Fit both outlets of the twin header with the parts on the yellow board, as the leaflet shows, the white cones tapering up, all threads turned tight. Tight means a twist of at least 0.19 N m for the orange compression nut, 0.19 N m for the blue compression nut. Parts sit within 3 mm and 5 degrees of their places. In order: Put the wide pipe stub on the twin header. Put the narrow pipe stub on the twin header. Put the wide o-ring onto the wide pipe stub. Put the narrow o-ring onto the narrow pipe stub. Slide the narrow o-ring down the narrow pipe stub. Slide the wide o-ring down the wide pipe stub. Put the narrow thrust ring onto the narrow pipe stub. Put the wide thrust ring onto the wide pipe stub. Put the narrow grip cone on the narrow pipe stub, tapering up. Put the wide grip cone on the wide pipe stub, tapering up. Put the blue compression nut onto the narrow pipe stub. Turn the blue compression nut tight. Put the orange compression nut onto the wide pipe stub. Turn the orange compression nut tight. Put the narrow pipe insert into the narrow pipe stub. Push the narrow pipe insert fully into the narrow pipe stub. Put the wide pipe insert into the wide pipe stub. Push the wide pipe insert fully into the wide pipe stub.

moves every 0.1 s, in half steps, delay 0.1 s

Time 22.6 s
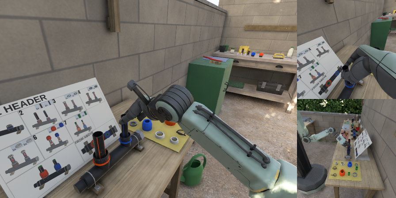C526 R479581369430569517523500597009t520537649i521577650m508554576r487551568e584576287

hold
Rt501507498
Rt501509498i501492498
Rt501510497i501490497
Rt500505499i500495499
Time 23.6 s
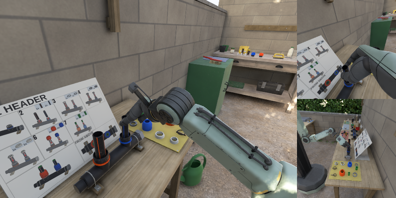C526 R480582368430569517523500597011t520536649i521578650m508554576r487551568e585576286

R527492500t500495500i500505500m500500501r500500501
R540494503t500491500i499508500m500499506r500498506
R560504513500500497500t500489500i499510500m500500507r500497508
R579512526t500489500i499510500m500500507r500497508
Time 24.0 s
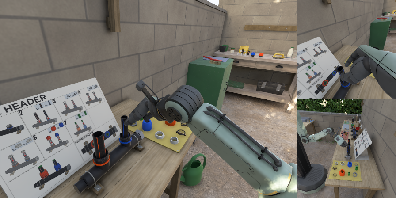C526 R486581368430569517523500597018t520531649i521582650m508553578r487551569e588576284

R592520537m499500507r500499506
R595528541499500498500m499499506r500500504
R594534543
R591536545500502497500m500500502
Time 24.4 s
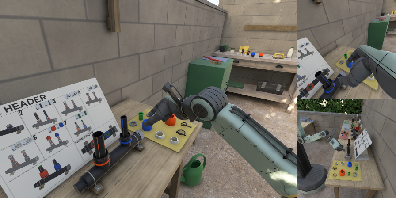C526 R505585376431570516523500597032t520521649i520592650m508553587r487548578e598577279

R589540546500502497500
R587542547500502497500
R587544547500502497500m500500501
R586548549
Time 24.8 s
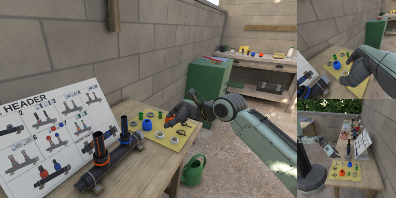C526 R525593386432571516523500597033t520520649i520593650m508552589r487548579e601577274

R582552547500502497500
R574552542499502496500
R557548533
R535542521
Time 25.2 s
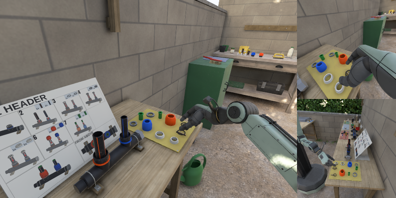C526 R543604396433572516523500597033t520520649i520593650m508552590r487548579e600577274

R518528511
R505512504
R500502500
hold
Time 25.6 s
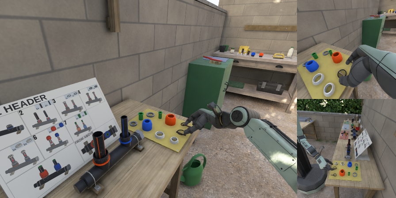C526 R548611399433573516524500597033t520520649i520593650m508552590r487548579e600577275

hold
R491510502
R482522503
R481528504
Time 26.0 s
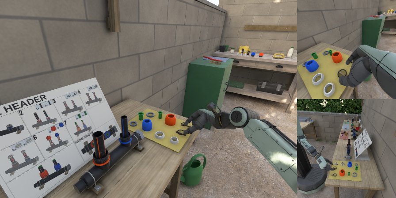C526 R547612399434573516524500597033t520520649i520593650m508552590r487548579e600577276

R484526505
R487522502
R493516500
R497506500
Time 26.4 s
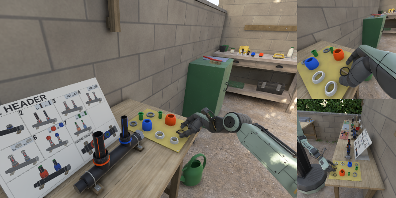C526 R544617400434573516524500597033t520520649i520593650m508552590r487548579e600577277

hold
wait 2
Rt500503500i500496500
Rt500505500i500494500
hold
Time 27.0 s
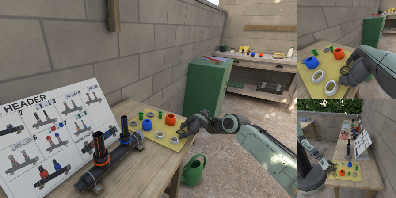C526 R543618400434573516524500597031t520521649i520591650m508552590r487548579e600577277

Rt499504500i500494500
Rt499504500i500494500
hold
Rt499504500
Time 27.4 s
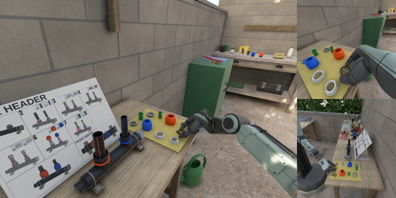C526 R543618400434573516524500597024t520526649i520584650m508552590r487548579e600577277

Rt500500499i500498499m500500499
R500498500t499502499i500496499r500500499
R498490501m500500498
R498480501t500502500
R497472500
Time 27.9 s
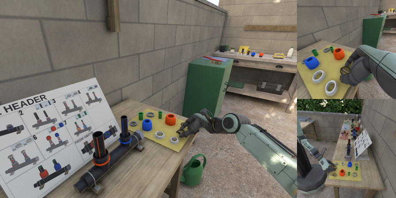C526 R543617400434573516524500597021t519527648i520581650m508552588r487548579e600577277

R492460493500498500500i500499500
R482448486
R468436477500496500500r500501499
R452428466500494500500
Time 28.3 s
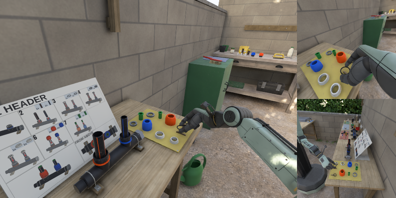C526 R541609398434573516523500597020t520528648i520581650m508552588r487548578e600577277

R442426458500494500500
R435430456500494500500
R431436454500492500500
R429442451501492502500
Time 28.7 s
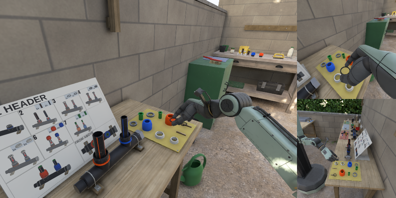C526 R529593390433573514520500598020t520528648i520581650m508552588r487549577e600577277

R426448448500492503500
R422452446498492501500
R421456444500490500500
R421462444500490500500
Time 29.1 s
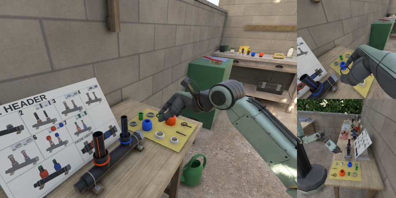C526 R513581378433573510515500599020t520528648i520581650m508552588r487549577e598577279

R420466445498492501500
R418470443498492501500
R417474442498492501500
R416480440498492501500
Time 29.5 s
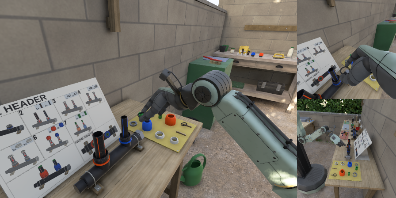C526 R495574365432573507509500600020t520528648i520581650m508552588r487549577e592577283

R417486442500494500500
R422490446500496500500
R437494455500496500500
R455496466
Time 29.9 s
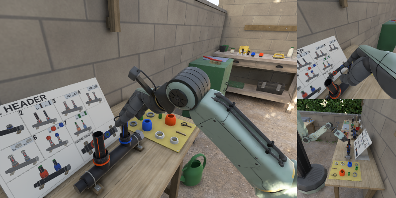C526 R477570353432573504505500600020t520528648i520581650m508552588r487549577e583576285

R473498480498498501500
hold
hold
hold
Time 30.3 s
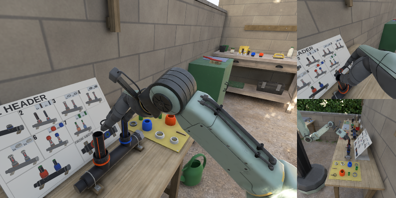C526 R470570348432573503504500600020t520528648i520581650m508552588r487549577e579575286

hold
R493504498496500501500
R486508498488500501500
R482508499483500500500
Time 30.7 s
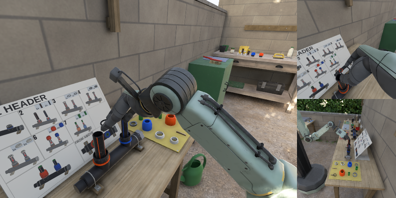C526 R470570347432573502504501600020t520528648i520581650m508552588r487549577e579575286

R481508501480500500500
R483510500478500501500
R484510499478498501500
R487512500480498500500
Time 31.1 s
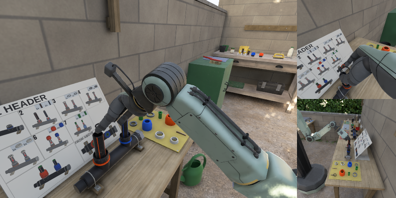C526 R466572347431572491504516599020t520528648i520581650m508552588r487549577e574573289

R490516500481500501500
R493522500486500501500
R497526500492500499500
R500518493
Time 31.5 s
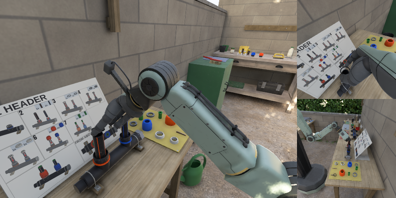C526 R463576346431570481503529596020t520528648i520581650m508552588r487549577e571572292

R500508487
hold
hold
hold
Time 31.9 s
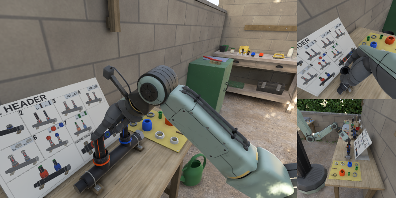C526 R463578344431570480503531595021t520527649i520581650m508552588r487549577e572573291

Ri500499500
R500500500t500501500i500499500
Rt500501500i500499500
Rt500499500i500500499
